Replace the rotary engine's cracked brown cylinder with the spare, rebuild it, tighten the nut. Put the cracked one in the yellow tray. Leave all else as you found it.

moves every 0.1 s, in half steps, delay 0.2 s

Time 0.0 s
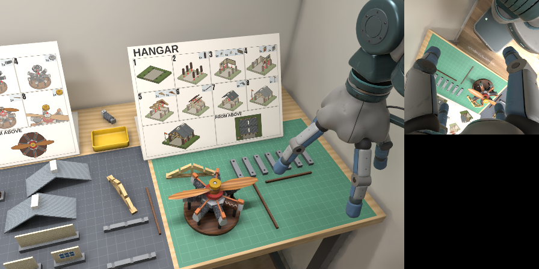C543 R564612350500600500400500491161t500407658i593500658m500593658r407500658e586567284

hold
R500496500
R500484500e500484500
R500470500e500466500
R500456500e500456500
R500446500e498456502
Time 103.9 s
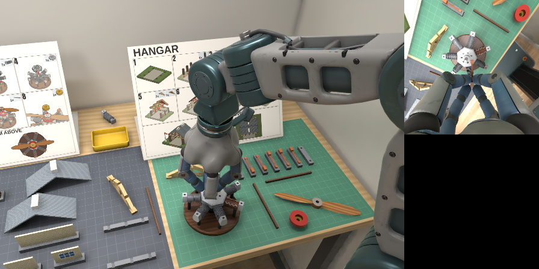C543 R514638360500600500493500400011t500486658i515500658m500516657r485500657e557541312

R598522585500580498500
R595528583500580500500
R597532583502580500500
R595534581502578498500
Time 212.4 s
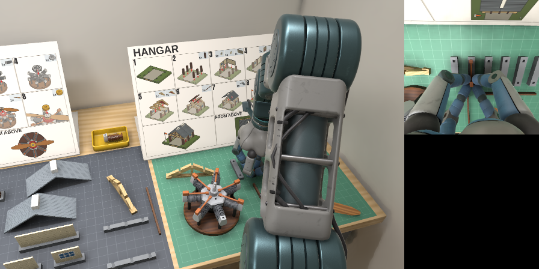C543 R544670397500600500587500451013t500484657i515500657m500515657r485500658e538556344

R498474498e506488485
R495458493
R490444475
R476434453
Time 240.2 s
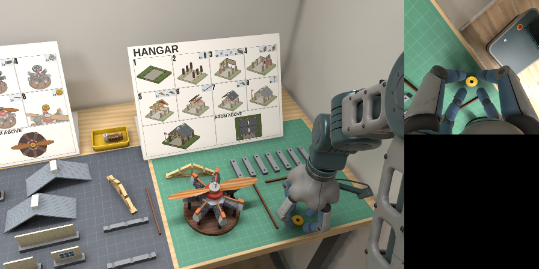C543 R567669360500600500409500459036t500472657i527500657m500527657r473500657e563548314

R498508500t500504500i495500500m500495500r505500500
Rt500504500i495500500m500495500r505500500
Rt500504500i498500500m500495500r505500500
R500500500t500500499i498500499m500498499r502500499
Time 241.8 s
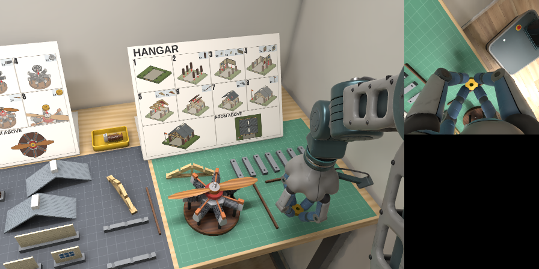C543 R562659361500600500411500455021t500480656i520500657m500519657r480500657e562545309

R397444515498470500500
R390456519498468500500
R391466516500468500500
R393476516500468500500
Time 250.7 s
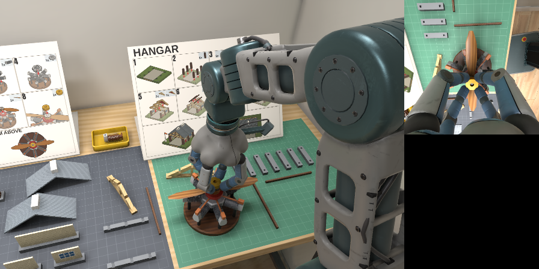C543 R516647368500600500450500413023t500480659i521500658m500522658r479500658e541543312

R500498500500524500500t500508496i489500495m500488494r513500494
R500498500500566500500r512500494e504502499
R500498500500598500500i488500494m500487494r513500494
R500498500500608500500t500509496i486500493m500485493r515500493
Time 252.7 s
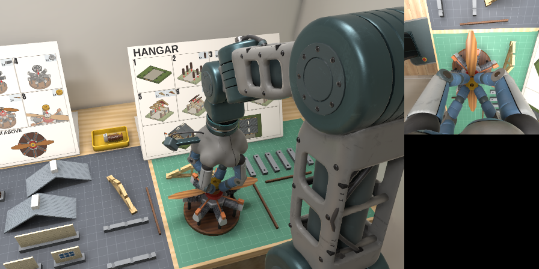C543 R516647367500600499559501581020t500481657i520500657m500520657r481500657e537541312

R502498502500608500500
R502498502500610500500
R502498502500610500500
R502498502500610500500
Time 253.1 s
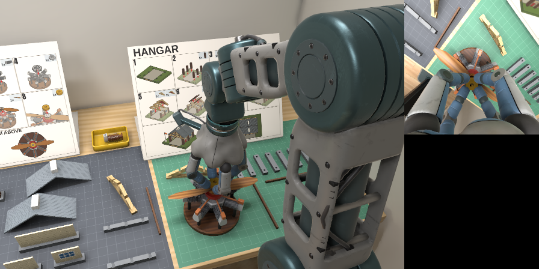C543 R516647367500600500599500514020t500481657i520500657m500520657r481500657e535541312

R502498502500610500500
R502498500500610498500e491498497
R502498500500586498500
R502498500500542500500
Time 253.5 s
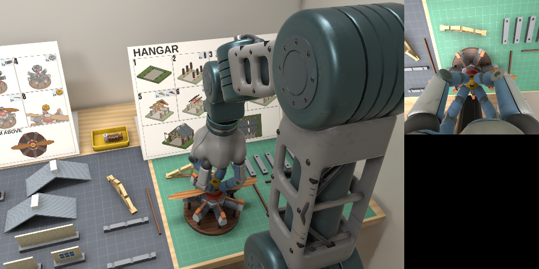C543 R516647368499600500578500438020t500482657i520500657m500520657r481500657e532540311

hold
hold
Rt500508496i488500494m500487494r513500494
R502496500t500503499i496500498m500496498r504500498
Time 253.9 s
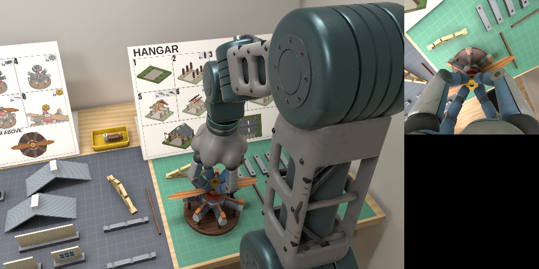C543 R516647368500600500548500412020t500482657i520500657m500520657r481500657e532540311

Rt500499500i501500500m500501500r499500500
R502496500500492500500t500497500i503500500m500503500r497500500
R500498500502452500500t500496500i504500500m500504500r497500500
R500500500502408500500
R500500500500384500500i501500500m500501500
R500500500500380498500
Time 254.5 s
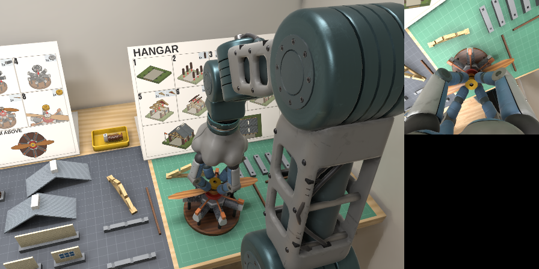C543 R516647368500600500561500420027t500478657i522500657m500523657r477500658e532540311

R500500498500380498500t500499500r499500500
R500500498500382500500t500498500i501500500
R500500500500382500500i501500501r499500500
R500500500500380500500m500501500r499500500e517506503
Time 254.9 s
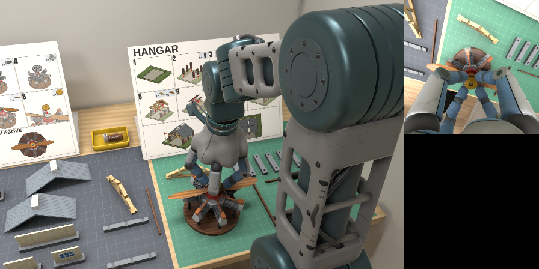C543 R516647368501600500599500483030t500476658i524500657m500525657r476500657e534540311

R500500500498380500500
R500500500498382500500i501500500
R500500500500382500500
R500500500500380500500
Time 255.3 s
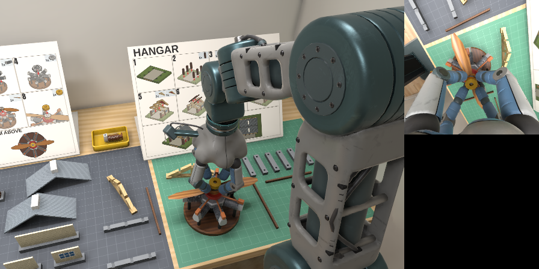C543 R516647368500600500568500573032t500475658i525500658m500525657r475500658e537541312

R500500500500380500500
R500500500500382500500
R498500500500382500500
R500500500500382500500
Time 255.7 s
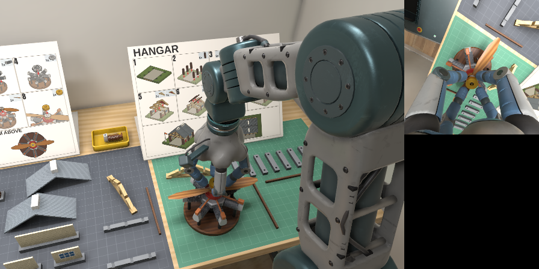C543 R516647368500600500487500599032t500475658i526500657m500526657r475500658e539542312

R500500500500380500500
R500500500500380500500
R500500500500382500500
R500502500500382500500
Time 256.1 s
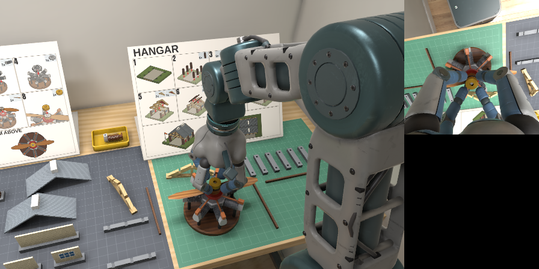C543 R516647368500600500415500553032t500474658i526500657m500526657r475500658e540542312

R500500500502380500500
R500500500502380500500t500505500i495500500m500496500r505500500
R500500500500382500500e508506499
R500500500500390498500t500505500i495500500m500496500r505500500
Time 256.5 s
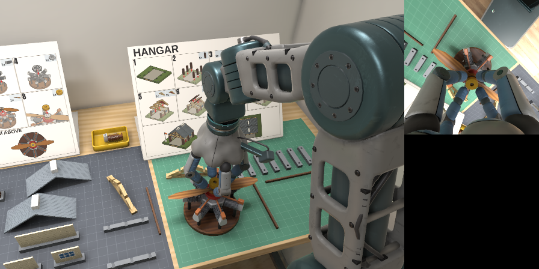C543 R516647368500600500405500468032t500475658i526500657m500526657r475500658e541543312

R500500500502430500500t500505500i500500499m500496500r505500500
R500500500500474500500t500503499i495500498m500496498r505500498
R500500500500496500500t500506496i488500495m500489495r511500494
Rt500510493i482500491m500483491r517500490
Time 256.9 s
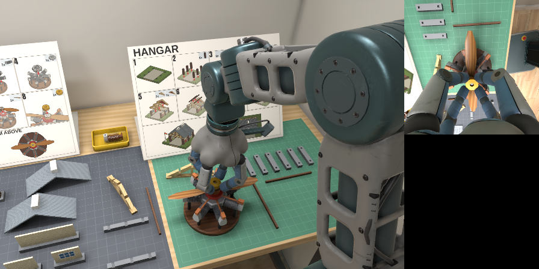C543 R516647368500600500451500413023t500480658i522500658m500522658r479500658e542544312

Rt500509495i486500493m500486493r515500492
R500498500500524500500t500506498i489500495m500489495r511500495
R500498500500568500500t500506498
R500498500500600500500t500507497i488500495r512500494
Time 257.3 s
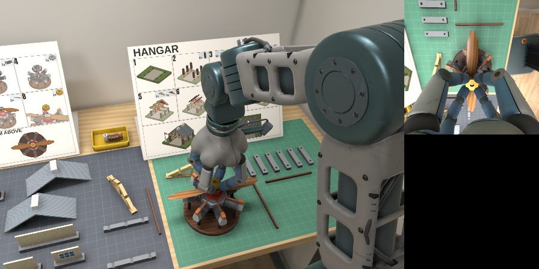C543 R516648368500600500452500412020t500481656i520500657m500520657r481500657e542544312

R500498500500610500500t500508496i486500493m500487493r514500493
R500498500500610500500t500509495i484500492m500485492r516500492
R500498500500610500500t500510495m500484492r516500491
R500498500500610500500e502500500
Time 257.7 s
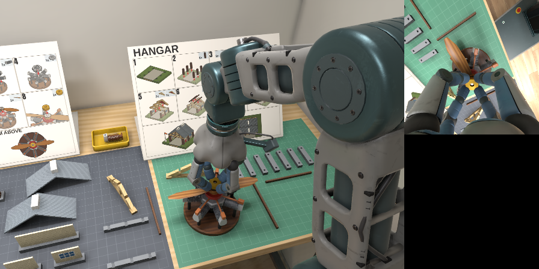C543 R516647368500600500410500457021t500481657i520500657m500520657r481500657e541543312

R498498500500610500500
R500498500500610500500
R498498500500610500500
R498498500500610500500
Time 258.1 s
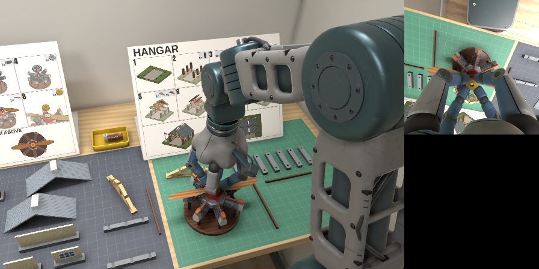C543 R516648367500600500407500536020t500481656i520500657m500520656r481500657e540543312

R500498502500608500500
R500498502500608500500
R500498502502610500500
R500498502502612500500
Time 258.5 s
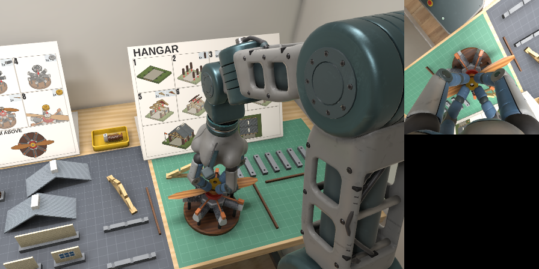C543 R516648367500600500461501592020t500481656i520500657m500520656r481500657e539542312

R500498502500610500500e500498498
R500498502500610500500
R500498502500610500500
R500498502500610500500
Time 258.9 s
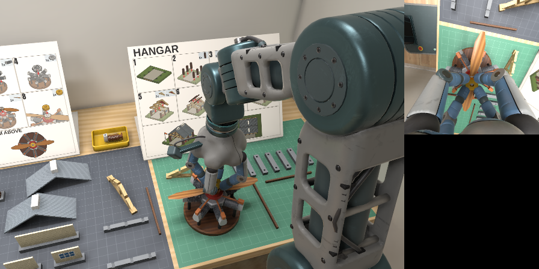C543 R516648367500600500540500592020t500481656i519500657m500520656r481500657e538541312

R500498502502610500500
R502498502502610500500
R502498502500610500500
R502498502500610500500e494498499
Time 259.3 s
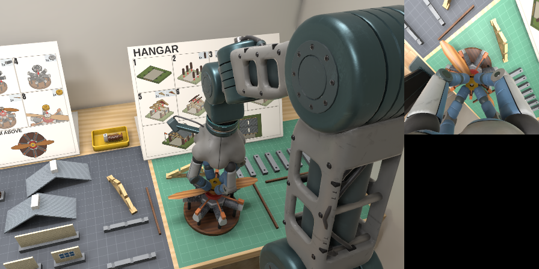C543 R516648367500600500594500534020t500481656i519500657m500520656r481500657e536541312

R502498502500610500500
R502498502500610500500
R502498500500612500500
R502498500500586500500
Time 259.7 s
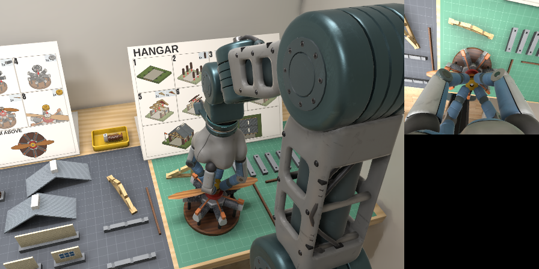C543 R516648368500600500590500456020t500481656i519500657m500520656r481500657e534540312

R502498500500542500500
hold
Rt500507496i487500493m501487493r514500493
Rt500506497i488500494m501489494r512500494
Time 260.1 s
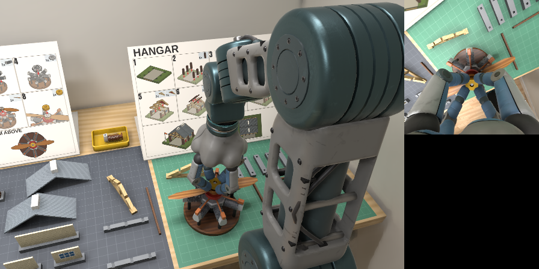C543 R516648368500600500550500413020t500481656i519500657m500520656r481500657e531540311

Rt500505498i490500496m501491496r510500496
R502496500t500502500i497500499m500497499r503500499
Rt500499500i501500500m500501500r499500500
Rt500497500i503500500m500503500r497500500
R500496500500494500500
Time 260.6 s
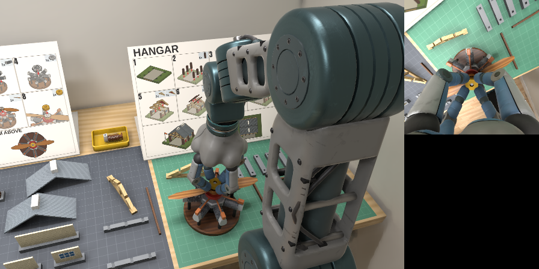C543 R516648368500600500549500413022t500480657i520500657m500521657r479500657e531540311

R500498500500452500500i502500500m500502500
R500500500500406500500m500500499e517502505
R500500500500386500500t500498500i502500500m500501500r498500500
R500500500500382500500
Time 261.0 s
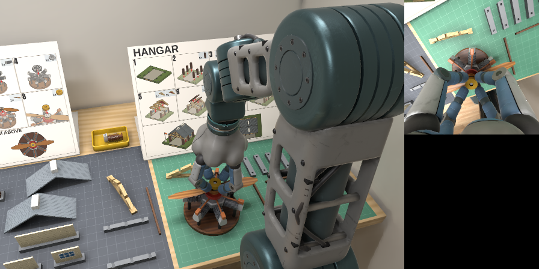C543 R516647368500600500568500427027t500478657i523500657m500524657r477500657e532540311

R498500500500380500500m500501501
R500500500500380500500t500499500m500501501
R502502500500382500500
R500500500500382500500i501500500
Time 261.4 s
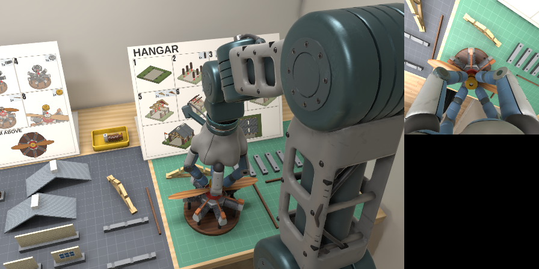C543 R516647368500600500600500506030t500476657i524500657m500524657r475500657e535540312

R498500500500382500500
R500500500500382500500e516506501
R500500500498382500500
R502500500498382500500
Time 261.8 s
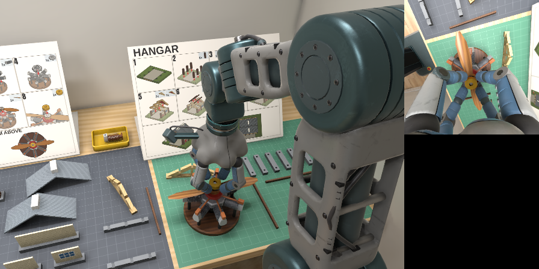C543 R516647368500600500560500580031t500475657i525500657m500525657r475500657e537541312

R498500500500380500500
R500500500500380502500
R500500500500382502500
R500500500500382500500
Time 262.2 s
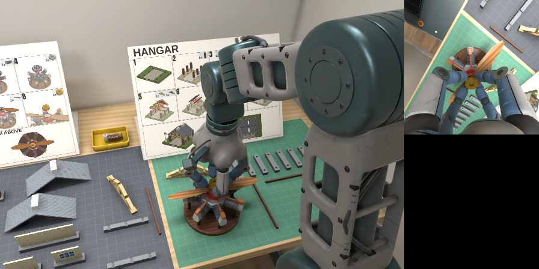C543 R516647368500600500476500597031t500475657i525500657m500525657r475500657e539542312

R498500500500382500500
R500500500500382500500
R502500500500382500500
R500500500500380500500
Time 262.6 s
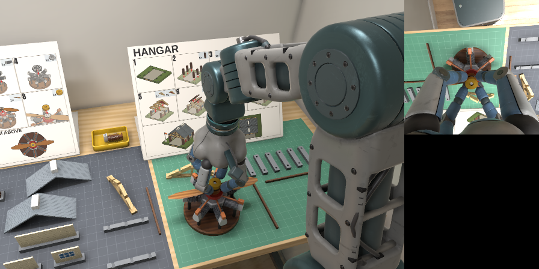C543 R516647368500600499410500544031t500475657i525500657m500525657r475500657e540542313

R500500500500380500500
R500500498500382500500t500504500i496500500m500495500r505500500
R500500498502382500500
R500500500502390502500m500495500r505500500
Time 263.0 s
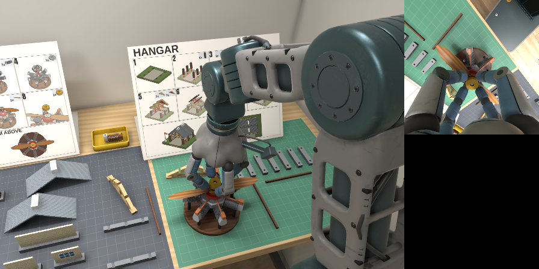C543 R516647368500600499409500459031t500475657i525500657m500525657r475500657e541543313

R500500500500430500500t500504500i496500500m500498500r505500500
R500500500500474500500t500499500i499500500r501500499
Rt500504498i493500497m500491496r508500496
Rt500508496i487500494m500485493r514500493
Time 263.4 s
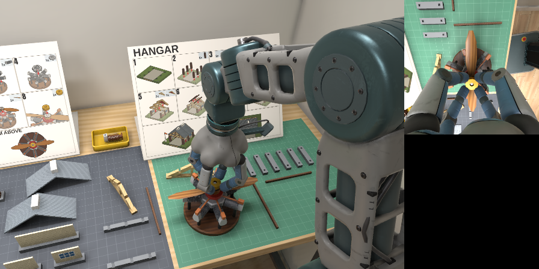C543 R516647368500600500451500413024t500479657i522500657m500522658r479500658e541543312

Ri488500494m500486493
R500500500500524500500t500507497r512500494e504504499
R502500500500568500500t500506497m500488494
R502500500500598500500t500507497m500487494r513500494
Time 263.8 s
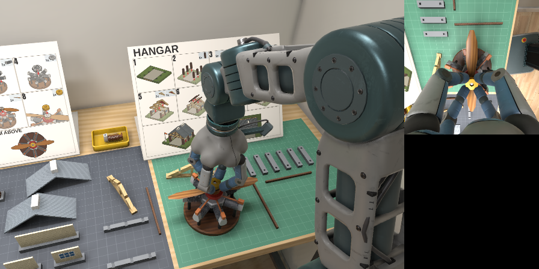C543 R516648368500600500450500414021t500480657i520500657m500520657r480500657e541543312

R500500500500608500500t500508497i487500494m500485493r515500493
R500500500500610500500t500509496i485500493m500483492r517500492
R500500500498610500500t500510495i484500492m500483491r517500491
R500500500498610500500
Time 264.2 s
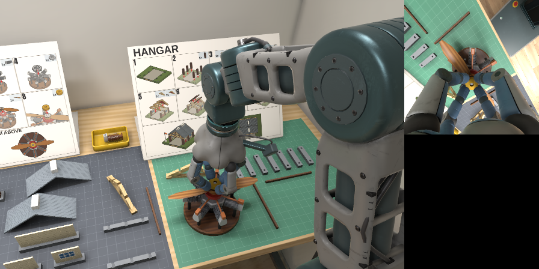C543 R516648368500600500406500466021t500480657i520500657m500520657r481500657e541543312

R500500500500610500500
R500498500500610498500e500500500
R500498500498610500500
R500500500500610500500
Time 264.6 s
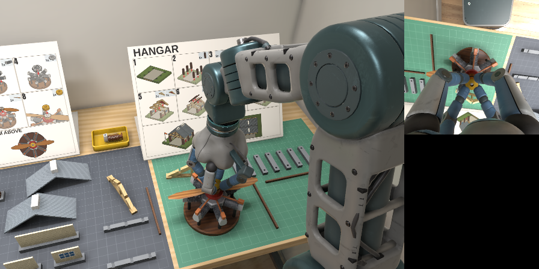C543 R516648368500600500411500545020t500480656i520500656m500519657r481500657e540542312

R500500500500610500500
R500498500500610500500
R500498500500608500500
R500500500500608500500
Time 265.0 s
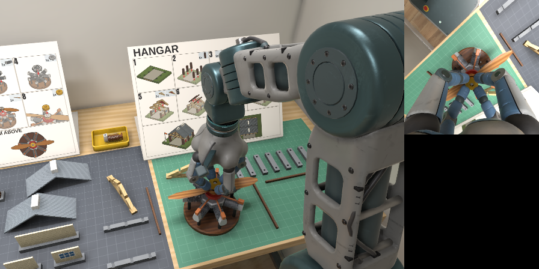C543 R516648367500600500472500596020t500480656i520500656m500519657r481500657e540542312

R500500502500610500500
R500498502500610500500
R500498500500610500500
R500500502500610500500e498500498
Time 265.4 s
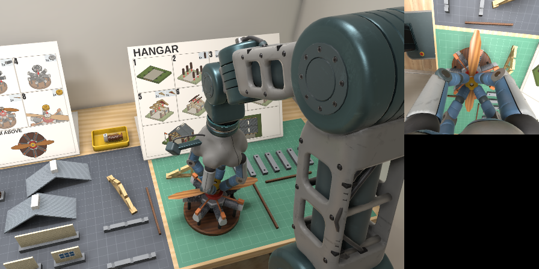C543 R516648367500600500549500587020t500480656i520500656m500519657r481500657e538541312

R500500502500610500500
R500498502500610500500
R500500502500610500500
R500500502500610500500
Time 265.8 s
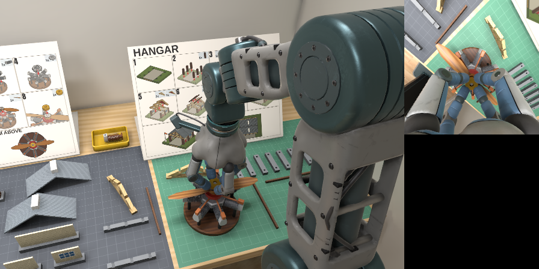C543 R516648367500600500597500524020t500480656i520500656m500519657r481500657e536541312

R500498502500610500500
R500498502500610498500
R500500502500610498500e491496497
R500500500502586500500
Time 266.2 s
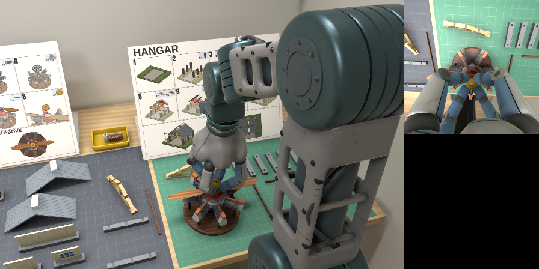C543 R516648367500600499584500446020t500480656i520500656m500519657r481500657e534541312

R502498500502542500500
hold
Rt500507497i487500494m500486493r514500493
Rt500505498i490500495m500488495r512500495
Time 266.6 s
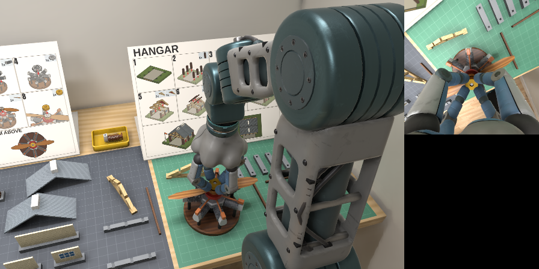C543 R516648367500600500549500413020t500480656i520500656m500519657r481500657e532540311

Ri492500496m500490496r510500496
R500498502t500502499i497500498m500497498r503500498
Rt500499500i501500500m500501500r499500500
Rt500497500i503500500m500503500r497500500
R500498500500492500500
R500498500500452500500
R500500500500408500500
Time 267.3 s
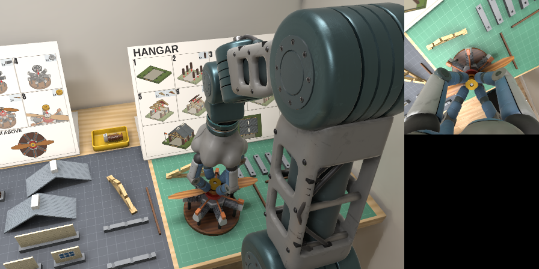C543 R516648368500600500549500413025t500478657i522500657m500522658r478500658e532540311

R500500500500384500500
R500500500500380500500t500501500
R500500500500380500500t500499500m500501500r499500500
R500500500500380500500i501500501m500502500r498500500
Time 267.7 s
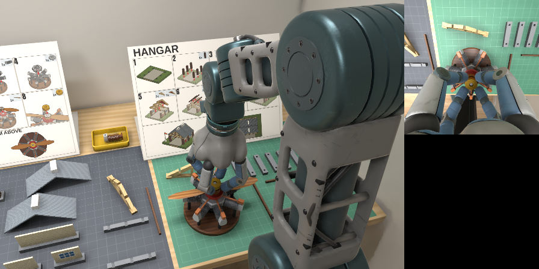C543 R516647368500600500593500463027t500477657i523500657m500523657r477500658e534540312

R500500500500382500500
R500500498500382500500t500499501e517504503
R500500500500380500500t500499501i501500500
R502500500498380500500
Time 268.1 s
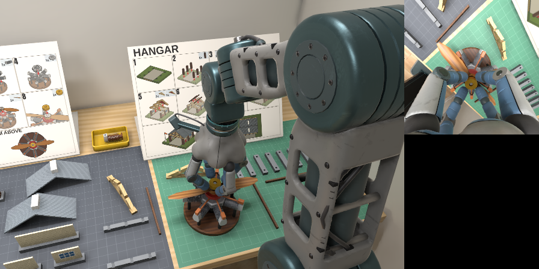C543 R516647368500600500588500548030t500476657i524500657m500525657r475500658e536541312

R500500500498382500500
R498500500500382500500
R500500500500380500500
R500500500500380500500
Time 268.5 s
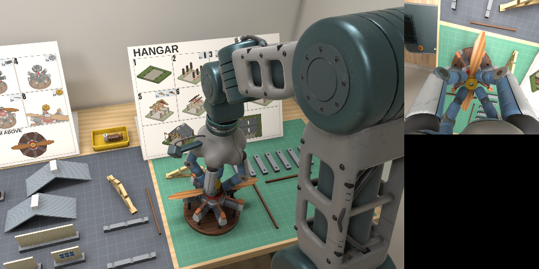C543 R516648368500600500519500598031t500475658i525500657m500525657r475500658e538542312

R500500500500380500500
R500500500500382500500
R500500500500382500500
R500500500500380500500
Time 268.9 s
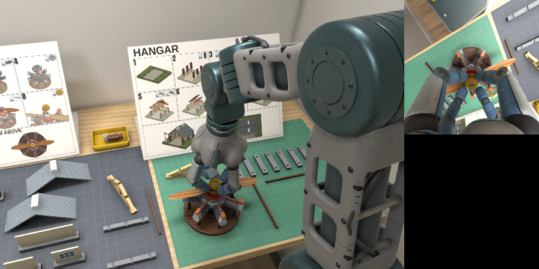C543 R516648368500600500436500577031t500475658i525500657m500525657r475500658e539542312

R500500500500380500500
R500500500500382500500e510508500
R500500500500382500500
R502502498500380500500t500505500i495500500m500495500r505500500
